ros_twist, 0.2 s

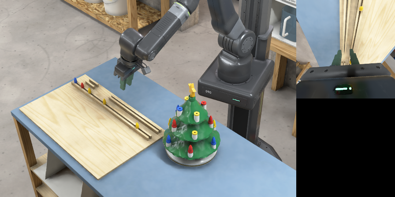R 496 -282 147, -5 -23 -97, 98 -18 -1, 26. Base. Camera 1756 582 1298, -67 -41 -63, -49 87 -4

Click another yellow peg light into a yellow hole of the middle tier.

twist: {linear: {x: 0.052, y: -0.203, z: -0.113}, angular: {x: 0.10, y: -0.03, z: -0.24}}
gripper: {position: 0.026}
cmd_vel: {linear: {x: 0.000, y: 0.000}, angular: {z: 0.00}}
